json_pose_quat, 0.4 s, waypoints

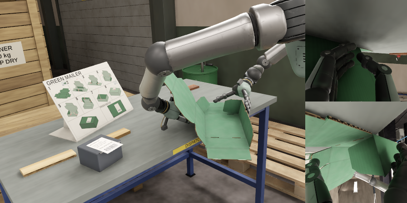R 500 -105 48, -3 88 -47, -100 -4 1, 126, tips 0 -90 136, 23 88 138, 0 88 138, -23 87 138. L 574 122 44, -3 -85 -53, 100 -3 0, 3, tips 0 10 144, 23 -9 146, 0 -11 147, -23 -9 146. Base. Camera -277 969 541, 75 -58 -33, -63 -77 -8
{"right": {"position": [0.500, -0.105, 0.048], "rotation": [0.357, -0.615, 0.595, 0.374], "gripper": 0.126, "thumb": [0.000, -0.090, 0.136], "index": [0.023, 0.088, 0.138], "middle": [0.000, 0.088, 0.138], "ring": [-0.023, 0.087, 0.138]}, "left": {"position": [0.574, 0.122, 0.044], "rotation": [0.337, 0.627, 0.610, -0.348], "gripper": 0.003, "thumb": [0.000, 0.010, 0.144], "index": [0.023, -0.009, 0.146], "middle": [0.000, -0.011, 0.147], "ring": [-0.023, -0.009, 0.146]}, "base": [0.000, 0.000, 0.000]}

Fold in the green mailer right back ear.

{"right": {"rotation": [0.357, -0.615, 0.596, 0.373], "middle": [0.000, 0.089, 0.138], "ring": [-0.023, 0.088, 0.137]}, "left": {"position": [0.599, 0.154, 0.045], "gripper": 0.030, "thumb": [0.000, 0.025, 0.145], "index": [0.023, -0.023, 0.146], "middle": [0.000, -0.024, 0.147], "ring": [-0.023, -0.024, 0.146]}}
